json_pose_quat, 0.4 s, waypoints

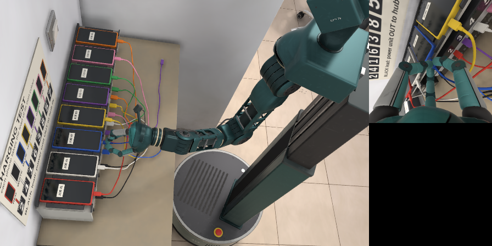R 481 308 141, 80 35 -49, -47 -14 -87, 3, tips 0 -2 147, 12 7 151, -12 7 152. Base. Camera 205 733 1228, 7 -49 -87, -89 -41 17
{"arm": {"position": [0.481, 0.308, 0.141], "rotation": [0.431, -0.706, 0.496, -0.263], "gripper": 0.003, "thumb": [0.000, -0.002, 0.147], "index": [0.012, 0.007, 0.151], "middle": [-0.012, 0.007, 0.152]}, "base": [0.000, 0.000, 0.000]}

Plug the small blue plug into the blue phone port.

{"arm": {"position": [0.482, 0.307, 0.140], "rotation": [0.431, -0.706, 0.497, -0.264], "gripper": 0.000, "thumb": [0.000, -0.002, 0.146], "index": [-0.001, -0.001, 0.143], "middle": [0.002, -0.001, 0.144]}}
